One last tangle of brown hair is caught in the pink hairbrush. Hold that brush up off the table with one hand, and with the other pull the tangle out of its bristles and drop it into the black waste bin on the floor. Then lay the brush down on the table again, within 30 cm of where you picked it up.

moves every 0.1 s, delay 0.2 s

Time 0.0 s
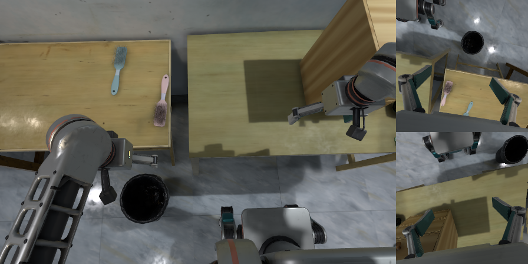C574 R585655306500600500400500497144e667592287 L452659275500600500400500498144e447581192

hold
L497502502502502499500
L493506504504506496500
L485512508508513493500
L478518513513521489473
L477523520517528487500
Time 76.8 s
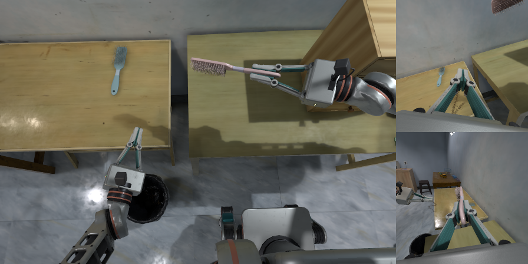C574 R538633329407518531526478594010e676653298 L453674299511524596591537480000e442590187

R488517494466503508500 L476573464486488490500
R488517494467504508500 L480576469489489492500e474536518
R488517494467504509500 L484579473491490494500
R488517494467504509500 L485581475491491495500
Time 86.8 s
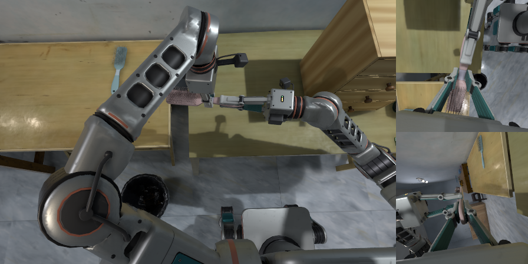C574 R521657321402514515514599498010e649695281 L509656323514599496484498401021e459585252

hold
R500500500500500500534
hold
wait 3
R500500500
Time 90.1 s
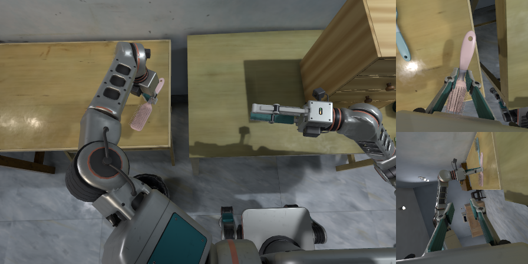C574 R543654311402514515514599498045e668699278 L454706345501600500592499462021e453611265

L485525507
L490518505
hold
L497504501
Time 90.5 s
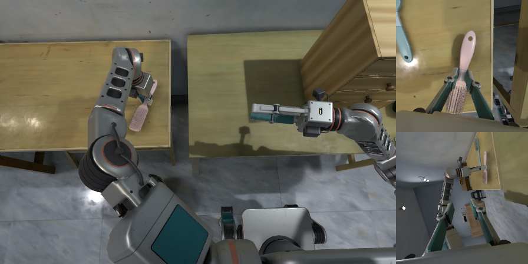C574 R543654311402514515514599498045e668699278 L448717348500600499595500468021e455619270

hold
hold
hold
L500502500
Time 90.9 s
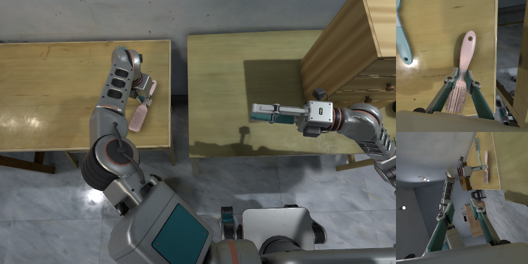C574 R543654311402514515514599498045e668699278 L447718349500600500595500468021e455621271

L500504500
L500507500
L500509500
L500509500
L500508500
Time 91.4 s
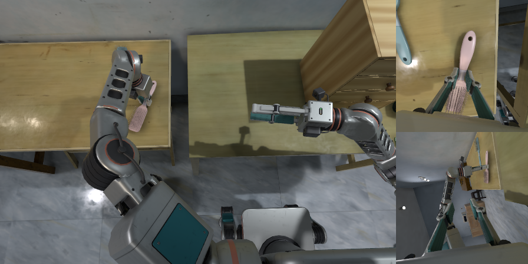C574 R543654311402514515514599498045e668699278 L447720349500600499595500468021e455622271

hold
hold
hold
hold
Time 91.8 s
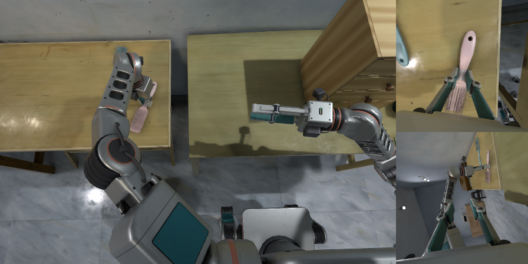C574 R543654311402514515514599498045e668699278 L447722349500600500595500468021e455623272

L501501500500499500540
L501501500500499500540
L501498500500500500540
L500491499500500500540
R500500500 L500479499500500500521
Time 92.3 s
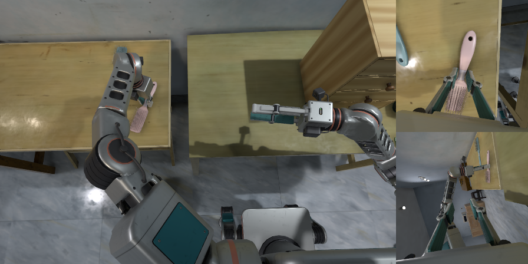C574 R543654311402514515514599498045e668699278 L447722349500600500595500469033e455623272

L501467498e495483490
L503455495
L504448492
L505443490
